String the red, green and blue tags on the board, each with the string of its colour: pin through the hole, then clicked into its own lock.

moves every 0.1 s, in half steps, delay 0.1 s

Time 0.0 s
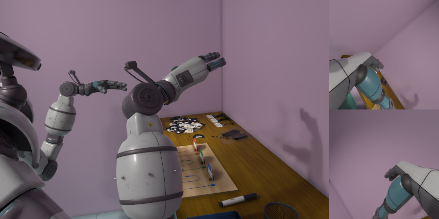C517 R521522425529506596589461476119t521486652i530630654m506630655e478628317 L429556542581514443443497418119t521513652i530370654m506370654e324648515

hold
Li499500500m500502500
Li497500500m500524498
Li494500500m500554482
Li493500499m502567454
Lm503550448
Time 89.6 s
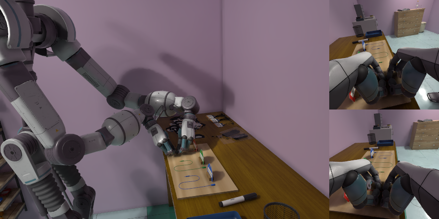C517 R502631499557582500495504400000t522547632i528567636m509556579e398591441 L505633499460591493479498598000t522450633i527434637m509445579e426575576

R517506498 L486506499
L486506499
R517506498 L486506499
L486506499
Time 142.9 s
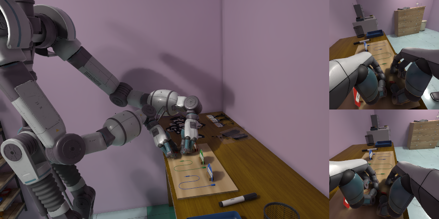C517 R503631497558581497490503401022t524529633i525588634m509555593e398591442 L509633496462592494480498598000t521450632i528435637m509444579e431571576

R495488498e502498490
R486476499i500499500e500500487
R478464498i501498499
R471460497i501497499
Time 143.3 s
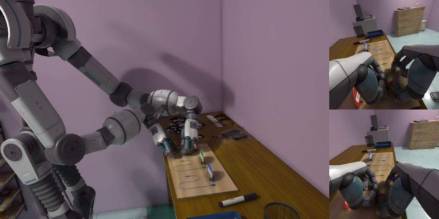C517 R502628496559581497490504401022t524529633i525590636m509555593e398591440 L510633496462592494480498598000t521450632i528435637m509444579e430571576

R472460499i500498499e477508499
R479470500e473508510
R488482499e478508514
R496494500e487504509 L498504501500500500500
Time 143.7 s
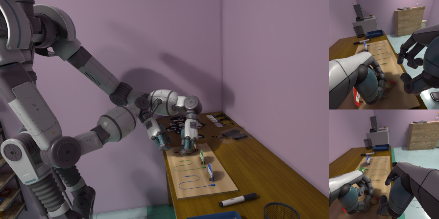C517 R496620496558581498490504401021t524529633i525587635m509555593e393592440 L510633496462592494480498598000t521450632i528435637m509444579e430571576

hold
hold
hold
R500500500
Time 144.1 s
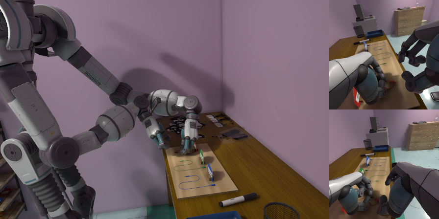C517 R496619496558581497490504401021t524529633i525587635m509555593e392593441 L509633496462592494480498598000t521450632i528435637m509444579e430571577

Rt500497505i499504507
Rt500486515i497517516
Rt501470519i496533518
Rt498468515i498532511
Rt498472505i500524502
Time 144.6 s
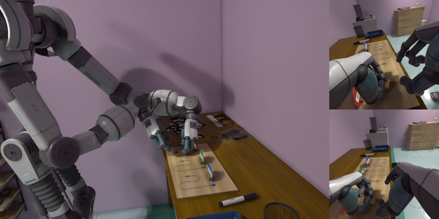C517 R496619496558581497490504401044t525516648i522606651m509555593e392593441 L509633496462592494480498598000t521450632i528435637m509444579e430571577

Rt497485499
Rt498492498
hold
hold
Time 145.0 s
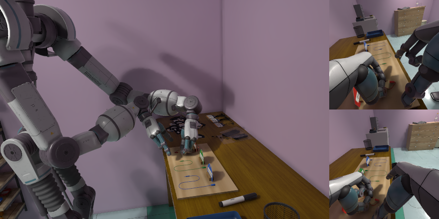C517 R496619496558581497490504401083t522488652i522628653m509555593e392593441 L509633496462592494480498598000t521450632i528435637m509444579e430571577

hold
Rt500502501i500497501
Rt500506501i500494501
Rt500509501i500491501
R503502501499498498500t500511501i500490500
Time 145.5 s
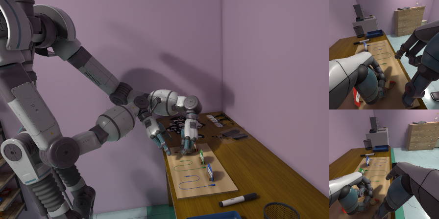C517 R496619496558581497490504401081t521488652i522625654m509555593e392593441 L509633496462592494480498598000t521450632i528435637m509444579e430571577

Rt500511501i500490500
R503504501499498498500i500490500
Ri500489500
R501502502499500498500t500501498i500489500
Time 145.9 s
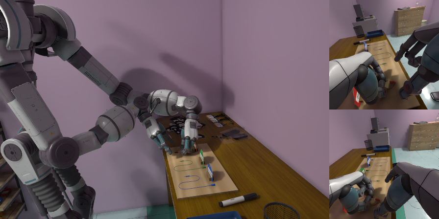C517 R496619496559580497492503400059t522503655i522610655m509555593e392593440 L509633496462592494480498598000t521450632i528435637m509444579e430571577

R501502502498500496500t500505499i500489500
R501504502t500508499i500489500
R501504502499498498500t500510500i500489500
Rt499511500i500489500
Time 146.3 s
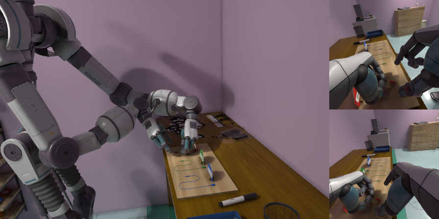C517 R496620496561579497492502400049t522507653i522598655m509555593e392593440 L509633496462592494480498598000t521450632i528435637m509444579e430571577

R503502501499500498500t500511500i501489500
R503502501499500498500t500511500i501489500
R503504501499498498500t500510500i501489500
R503504501499498498500t500510500i501489500
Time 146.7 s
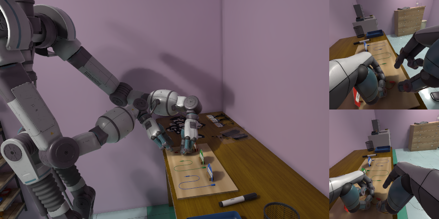C517 R497620496562579497492502400029t521520653i523585655m509555593e392593440 L509633496462592494480498598000t521450632i528435637m509444579e430571577

Rt500511500i501495500
R501502502499500498500t500511500i500496500
Rt500511500
R501502502499498498500t500501500i500499500
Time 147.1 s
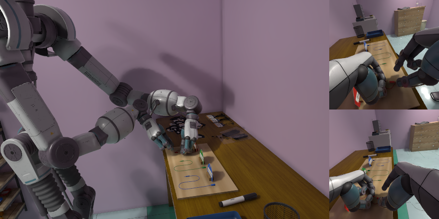C517 R497621497563578497493501400010t521534653i524575655m509555593e392593440 L509633496462592494480498598000t521450632i528435637m509444579e430571577

R503502501498498496500t501508497i502490497m500500498
R503504501t500501500i500499500m500499500
R503504501t500504500
R504504503m500500501
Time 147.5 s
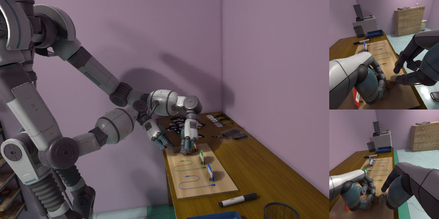C517 R498621497564577496494500400002t522539652i525570654m509554592e392593440 L509633496462592494480498598000t521450632i528435637m509444579e430571577

R504504503t500501500i500501500
R504504503t501511497i502489496m500500498
R504506503t500502500i500501500m499500500
R505506502
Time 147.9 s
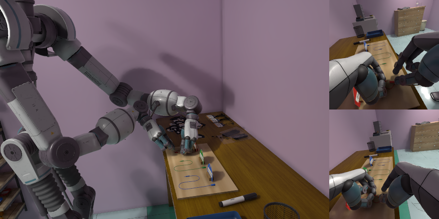C517 R498622497564577496494500400000t522542653i524571654m509554593e392593440 L509633496462592494480498598000t521450632i528435637m509444579e430571577

R504506500m500500501
R503504501
R504506503
R504506503
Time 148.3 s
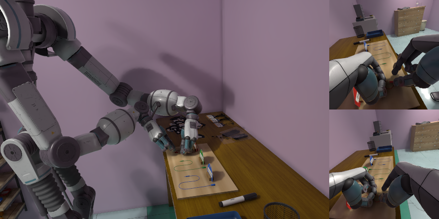C517 R499623498564577496494500400001t522542653i524574655m508554593e392592441 L509633496462592494480498598000t521450632i528435637m509444579e430571577

R504504503
R503504501
hold
R502502499
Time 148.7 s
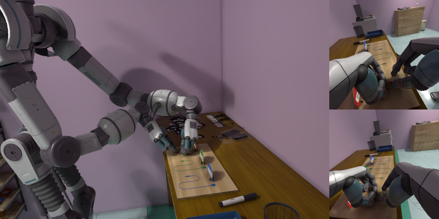C517 R500624498564577496494500400001t522542653i524574655m509554593e393592442 L509633496462592494480498598000t521450632i528435637m509444579e430571577

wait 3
R501502502499502498500t500502500i500498500
R501504502498504496500t500506499i500495499m500500499
R501504502500506496500t500501500i500499500m500500501
R501502502500508496500t500503499i500497499m500500499
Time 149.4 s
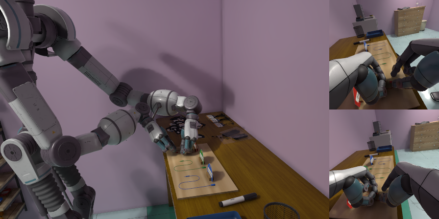C517 R500624498565576495493500400000t522544653i524572655m509554593e393592442 L509633496462592494480498598000t521450632i528435637m509444579e430571577

Rt501509497i502491497m500500497
Rt500501500i500499500m500500499
Rt500505499i500496499m500500498
Rt500504499i500496499m500500496
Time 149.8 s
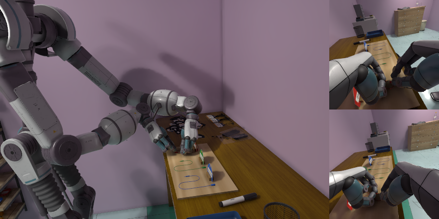C517 R500624498566575493489500401000t522549651i525567653m509554591e393592444 L509633496462592494480498598000t521450632i528435637m509444579e430571577

Rt499496501i499504501m500500502
hold
Le504494507
Rt500498501 L500504500e513482520
Le521472532
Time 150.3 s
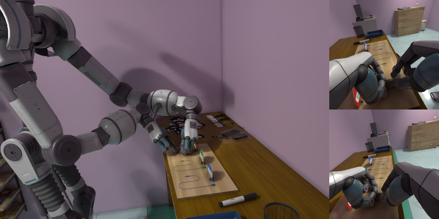C517 R500624498566575493489500401000t521545653i524571655m509554593e393592444 L509633496462592494480498598000t521450632i528435637m509444579e431571577

R501502502 Le526466536
Le528462535
L499504498e527460533
Le528460531
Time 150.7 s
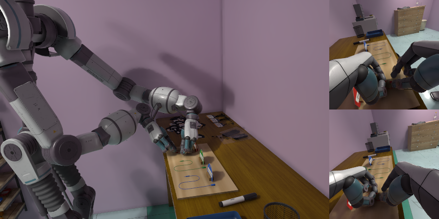C517 R500625498566575493489500401000t521545653i524572655m509554593e393592444 L509633496462592494480498598000t521450632i528435636m509444579e436564584

Le528460528
Le528458523
Le523462517
L498504501
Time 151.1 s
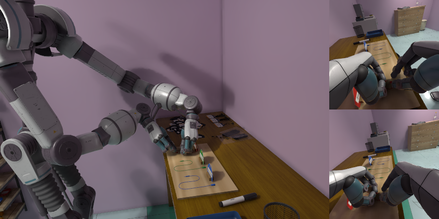C517 R500625498566575493489500401000t521545653i524572655m509554593e393592444 L510634496462592494480498598000t521450632i528435636m509444579e442555590

hold
hold
hold
R503500501499502498500
